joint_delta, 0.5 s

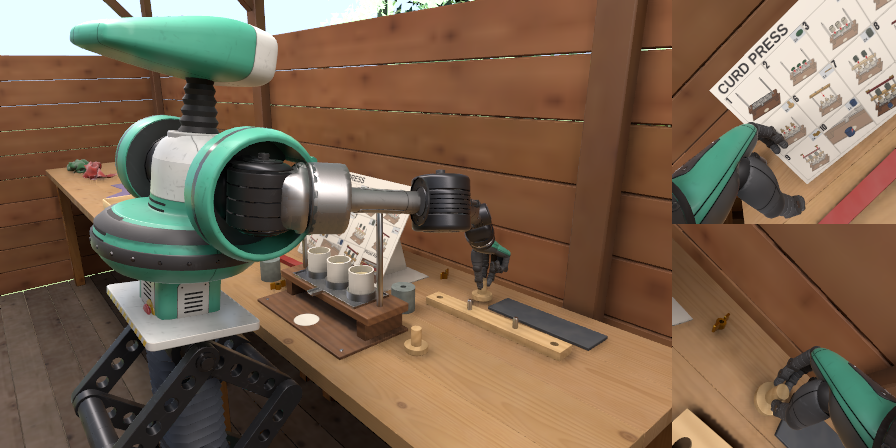R joints 91 23 -106 57 -106 38 -145, 699 -124 51, 0 0 -100, 98 21 0, 14, tips 15 31 124, 24 61 126, 7 59 125, -10 40 63, -21 39 57. L joints 43 88 -41 97 87 -47 1, 513 462 152, 0 0 -100, -99 14 0, 69, tips 15 -5 125, 23 -89 125, 6 -89 126, -10 -40 66, -22 -39 59. Torso joints 236. Base. Camera -267 -839 553, 56 78 -28, 81 -59 -3

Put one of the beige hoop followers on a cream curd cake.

R616597465790410587687486t502515495i498491497m499494498r500500495l500501496 L500499500500500500500501t500500500m500500500r500500499l501500500 B500500500
